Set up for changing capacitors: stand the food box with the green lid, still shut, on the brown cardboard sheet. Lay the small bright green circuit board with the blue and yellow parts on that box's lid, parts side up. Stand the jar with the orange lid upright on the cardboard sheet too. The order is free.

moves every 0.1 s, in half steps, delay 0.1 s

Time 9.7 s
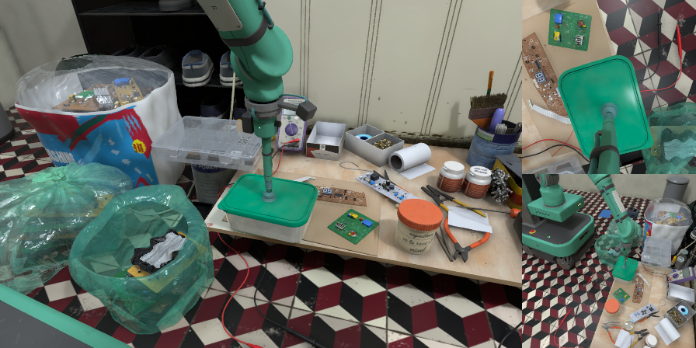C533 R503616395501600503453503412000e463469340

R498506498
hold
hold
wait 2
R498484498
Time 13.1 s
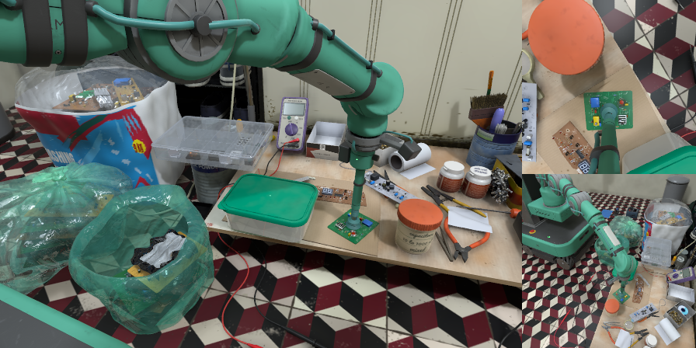C533 R548632389500600500435500424000e483514332

hold
R500492500
R500478500
R502458502
R502444502
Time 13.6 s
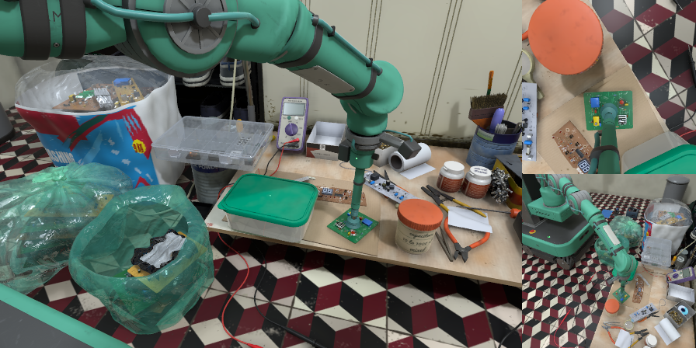C533 R548630388500600500435500424000e483511332

R500436500
R500434500
R500446500
R498466498
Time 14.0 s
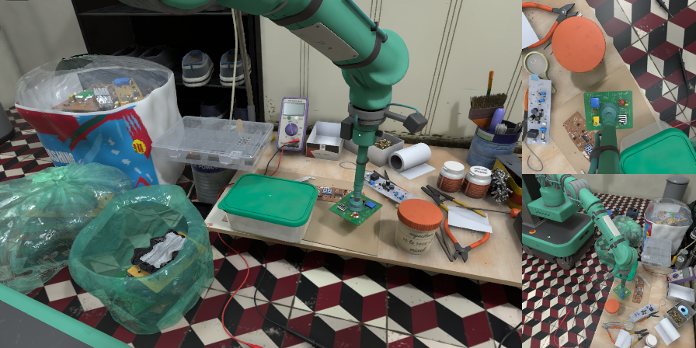C533 R549619389500600500435500424000e483498332

R498484498
hold
hold
R484492504
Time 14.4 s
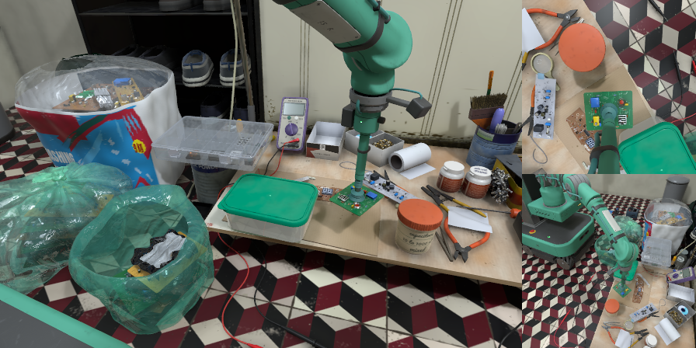C533 R548613388500600500435500424000e483494332

R464486507
R440480513
R418482514
R404484518
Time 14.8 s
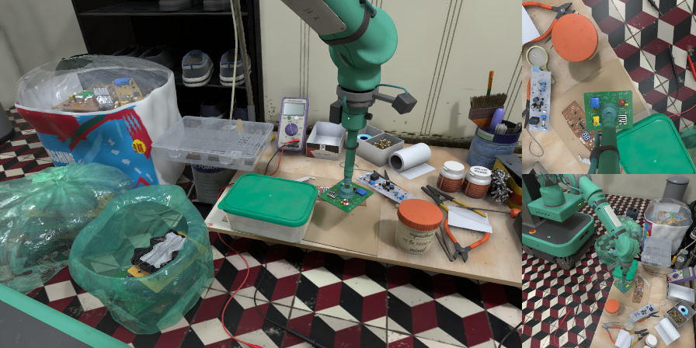C533 R541611390500600500435500424000e480485334

R400492520
R398498520
R400502518
R410512516
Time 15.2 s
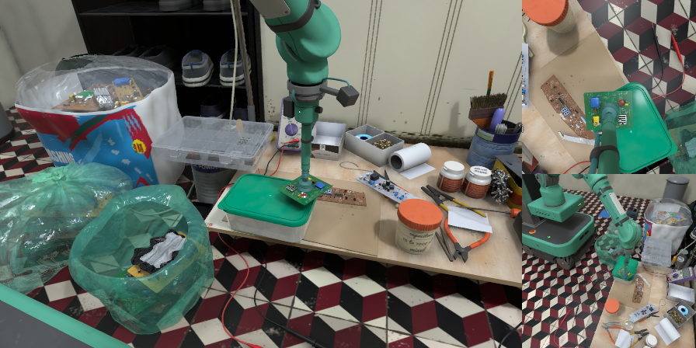C533 R519609394501600500435500424000e470472338

R428522512
R458528509
R484528504500500500530
R498516502
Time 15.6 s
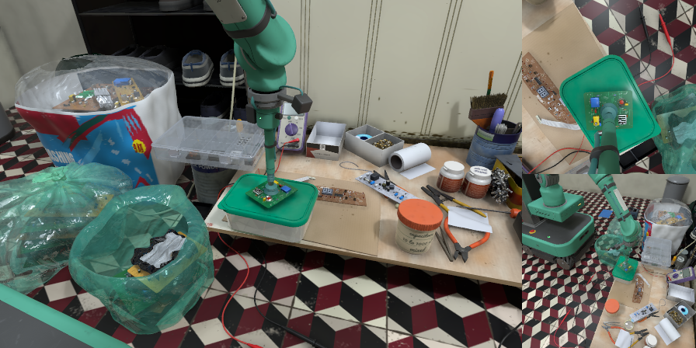C533 R504613397500600499435500424000e463470341

R500506500
hold
hold
hold
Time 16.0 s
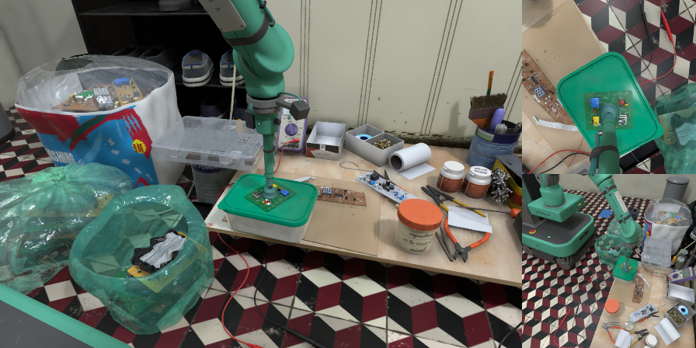C533 R504616397500600500435500424040e463472342

hold
hold
R498484498
R502464498
R514442494
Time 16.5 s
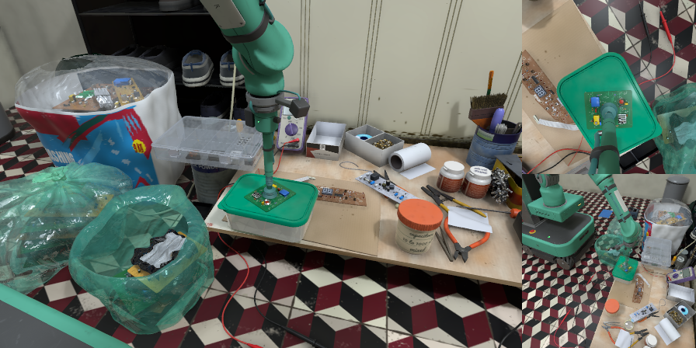C533 R504614397500600500435500424040e463471342

R530430489502502500500
R556440481502506500500
R583460474500512500500
R595480468500516498500
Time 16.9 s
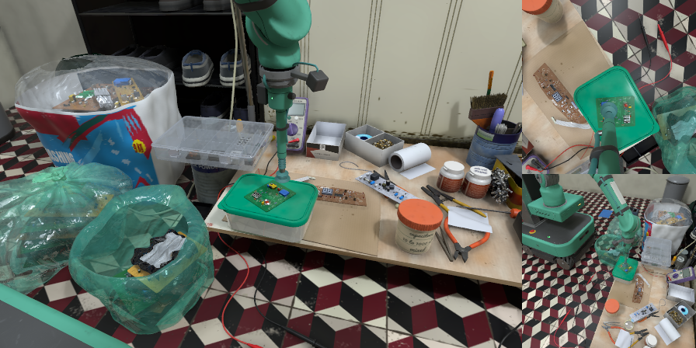C533 R513601394501600501432501426040e464463337

R599492466502518498500
R601498466502518498500
R601500466502518496500
R599498466502520496500
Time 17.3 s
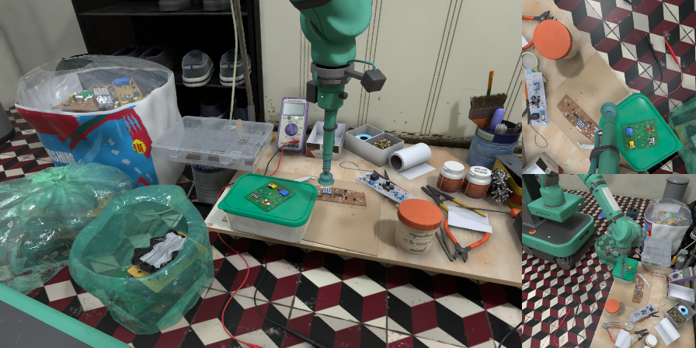C533 R535600387501600502423502436040e474468332

R601498466502520496500
R601498466502518496500
R599498468502518496500
R587498472502512496500
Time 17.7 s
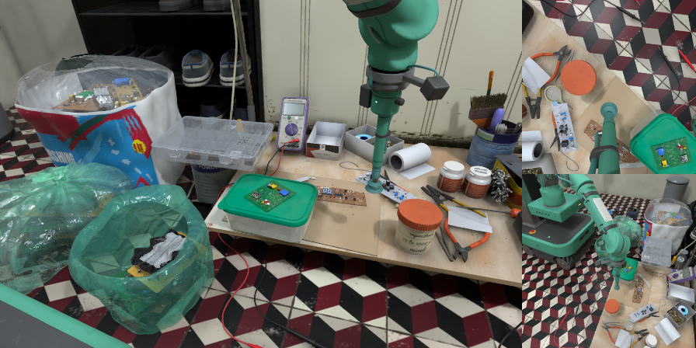C533 R554600380503600503416504446040e484478326

R575500476502508496500
R562502481
R548510485500502498500
R532512491
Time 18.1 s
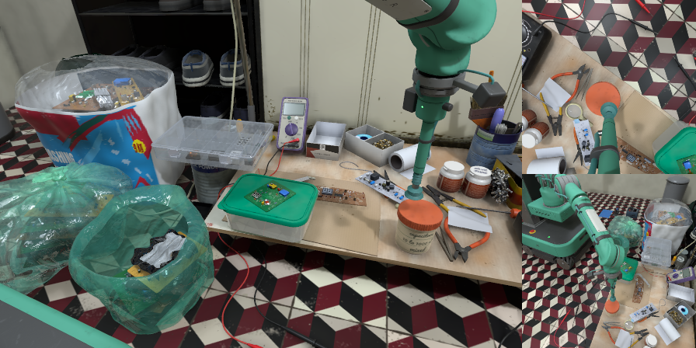C533 R572601375505600503412506452040e491492322

R516506494
hold
hold
hold
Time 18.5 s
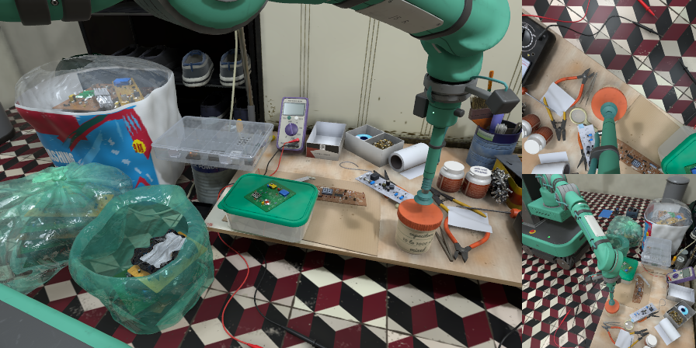C533 R575603374505600503412506453040e492501321

hold
hold
R498496500
hold
hold
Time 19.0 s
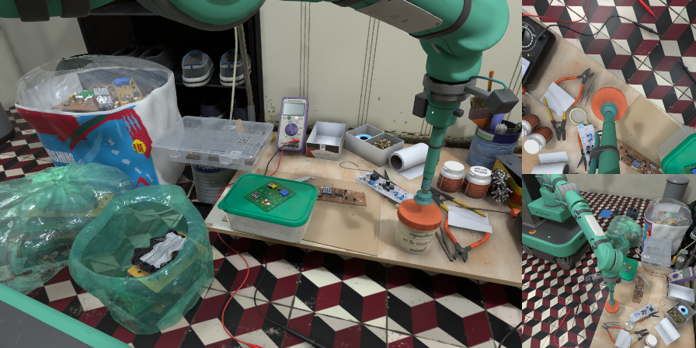C533 R575603374505600503412506453040e492500321

R500496500
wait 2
R500506500
R500518500
R500526500
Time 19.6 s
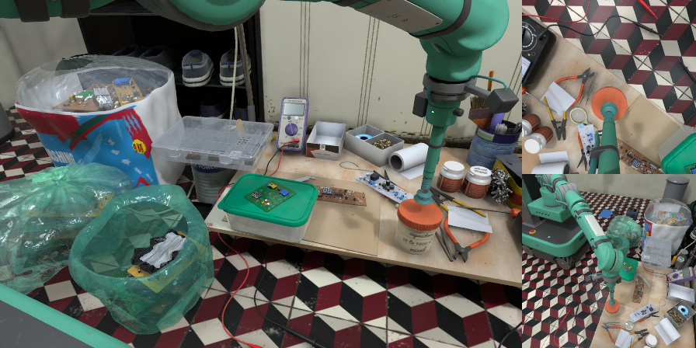C533 R575603374505600503412506453040e492501321

R504526502
R502526502
R502522500
R502508502
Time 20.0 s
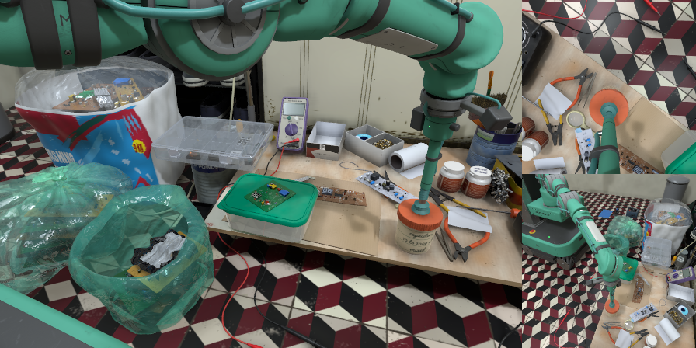C533 R575610374505600503412506453040e492511321

R500502500
hold
R500500500500500500460
Re500496500
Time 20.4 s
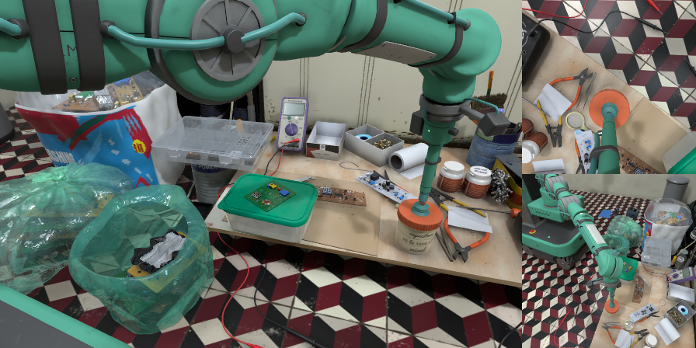C533 R575611374505600503412506453040e492514321

hold
hold
hold
hold
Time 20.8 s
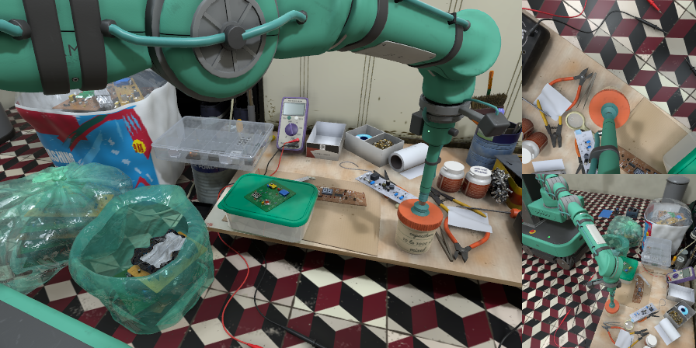C533 R575611374505600503412506453000e492514321

hold
hold
hold
R502488500
R502476500
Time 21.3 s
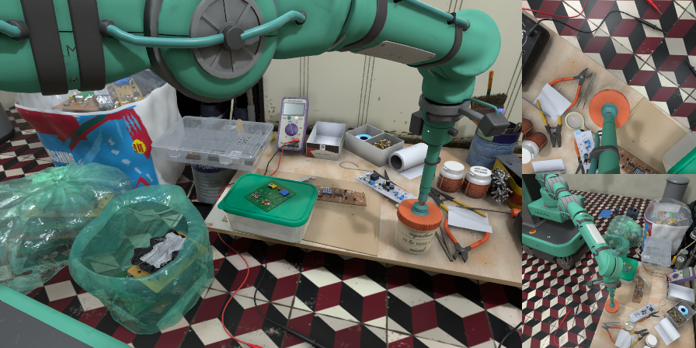C533 R575611374505600503412506453000e492514321

R502468502
R500470500
R500480500
hold
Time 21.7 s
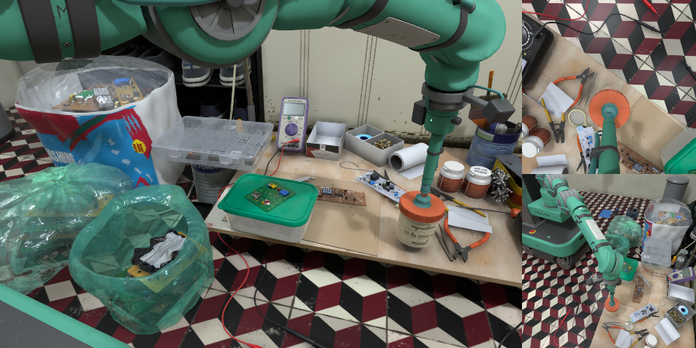C533 R575605374505600503412506453000e492506321

hold
hold
hold
hold
R502500500
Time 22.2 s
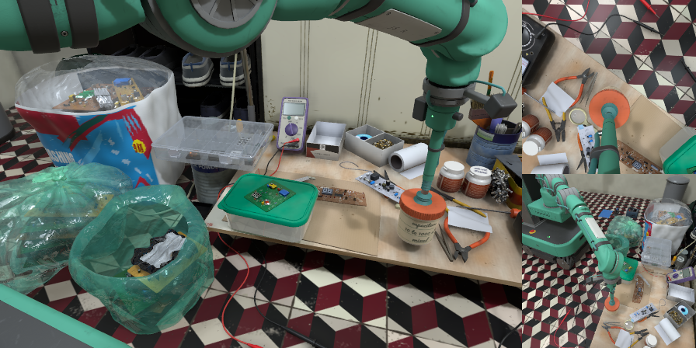C533 R575604374505600503412506453000e492505321

R502502500
hold
hold
hold
R492498506
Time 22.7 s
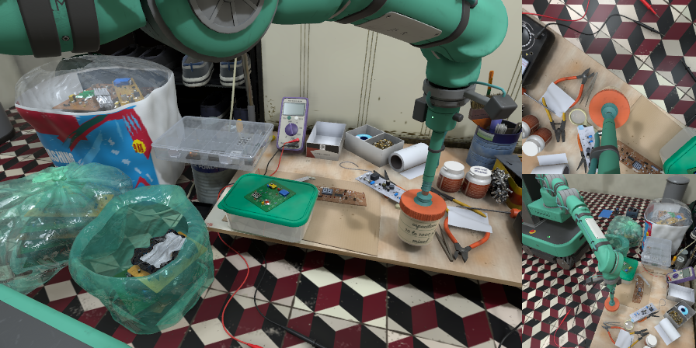C533 R575605374505600503412506453000e492506321

R482496510
R470492513
R458494517
R448492523
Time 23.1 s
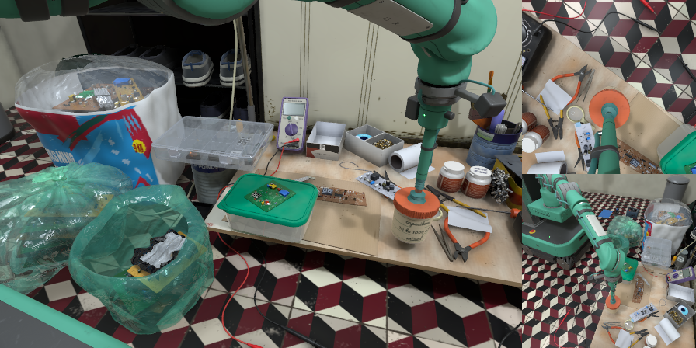C533 R571604376505600503412506453000e491498323

R439494525
R433498527
R433502527
R441508525
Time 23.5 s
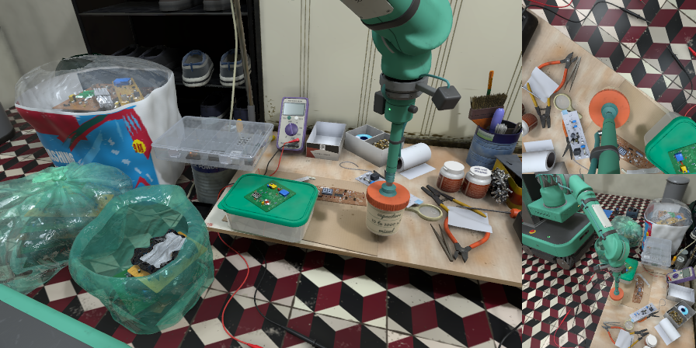C533 R559603381506600503412507453000e486484326

R452512521
R464520515
R480524508
R492524504
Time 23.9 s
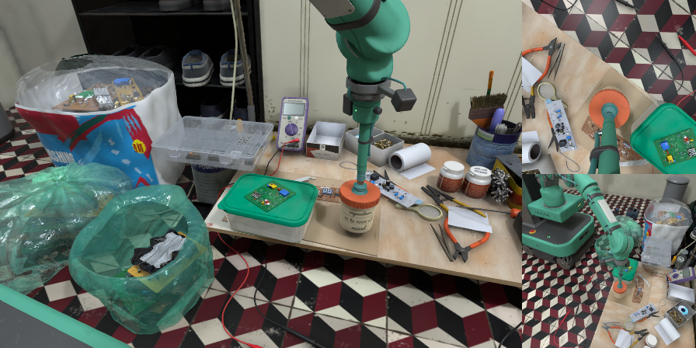C533 R548606385506600503412506453000e481479330

R498518502502500500530
R500510500
hold
R500504500
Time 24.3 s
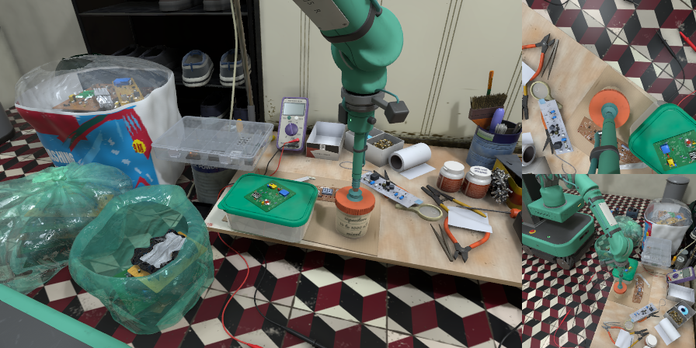C533 R547610386505600504412506453000e481481330

hold
hold
hold
hold
R498484498496500506500
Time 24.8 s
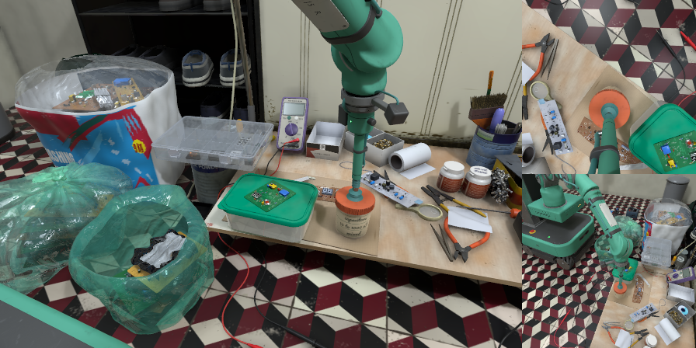C533 R547611386505600504412506453040e481481330

R498468498494500510500
R496458498500500502500
R494454494506500492500
R494452494512500486500
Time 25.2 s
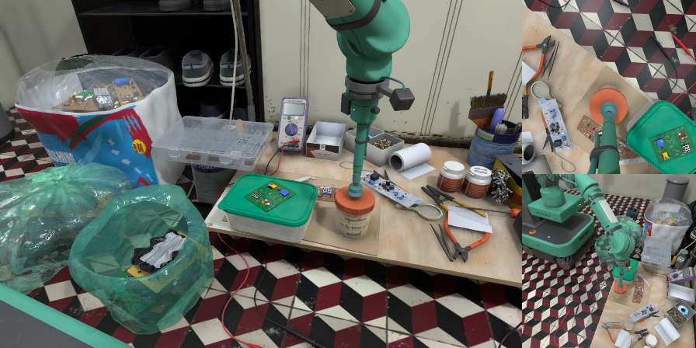C533 R546604385503600503412504453040e482480330

R490460492516500482500
R488464492518500478500
R488464490518500476500
R486464488521500474500
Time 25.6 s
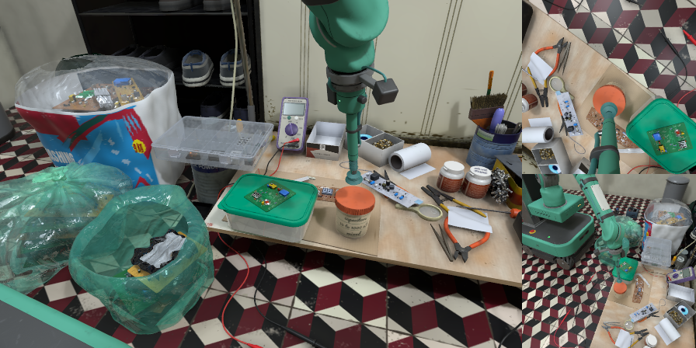C533 R544596384517597515414522454040e476461325

R484464488523500474500
R482464486523500474500
R480466484523500472500
R480466484523500472500
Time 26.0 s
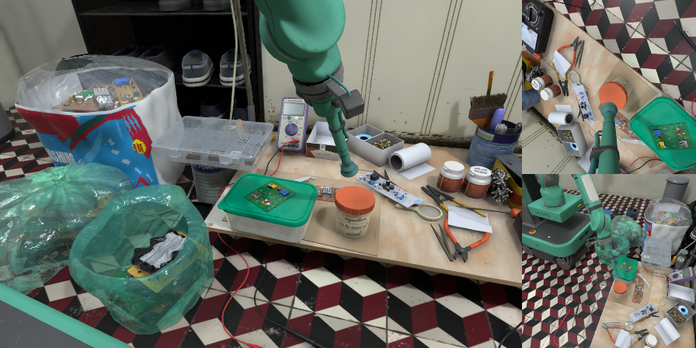C533 R541589381536588530420546460040e468448318

R480468484523500472500
R480468484523498472500
R476468482523498472500
R476466480523500472500
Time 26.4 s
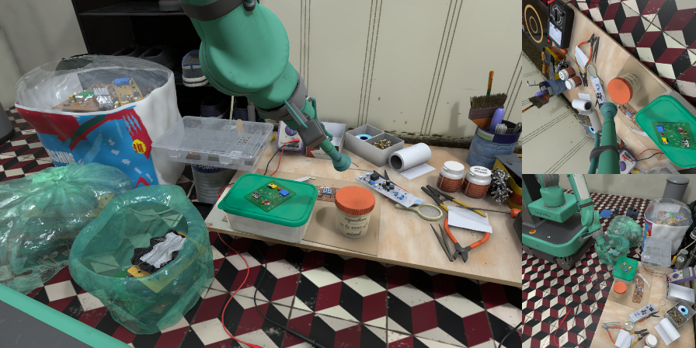C533 R536582377552573544432567469040e461442313

R476468480518500478500
R476470482510500488500
R486480490504500494500
R496490496
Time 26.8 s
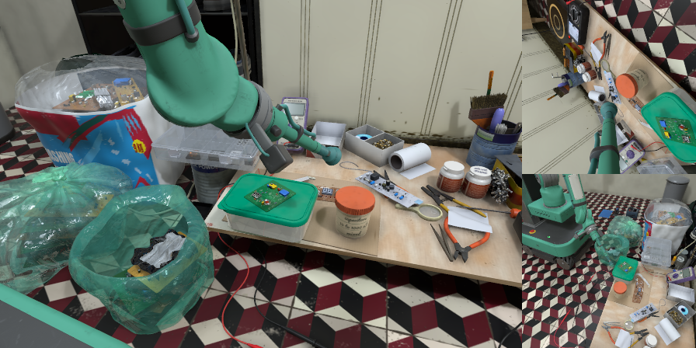C533 R531577373560561551441577477040e457440310

hold
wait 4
R498496500
hold
R500498500
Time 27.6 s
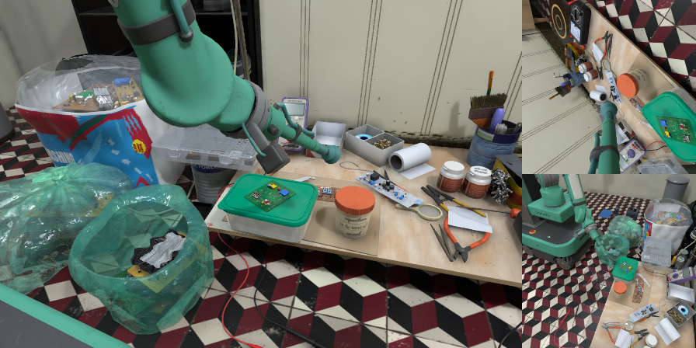C533 R531576372561560551442578477040e457440309

hold
hold
hold
hold
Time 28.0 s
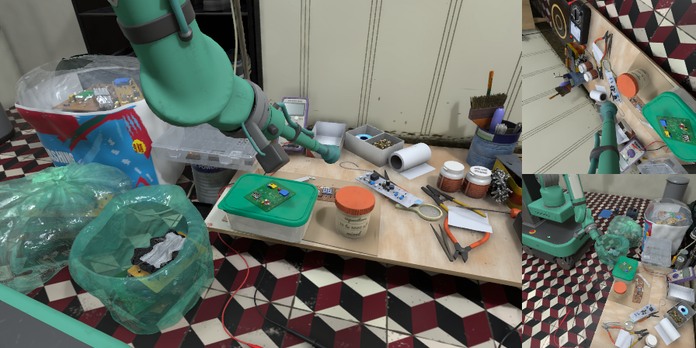C533 R531576372561560551442578477040e457440309

hold
hold
hold
hold
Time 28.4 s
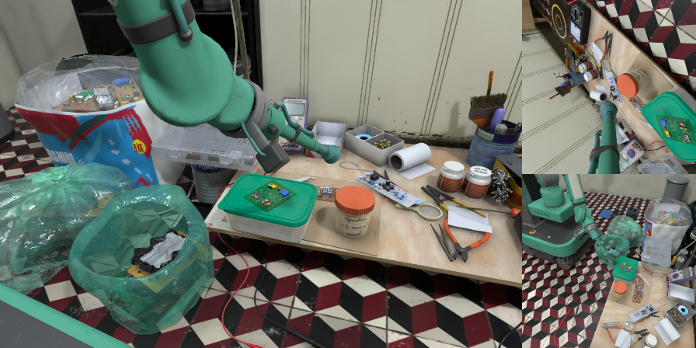C533 R531576372561560551442578477040e457440309

done
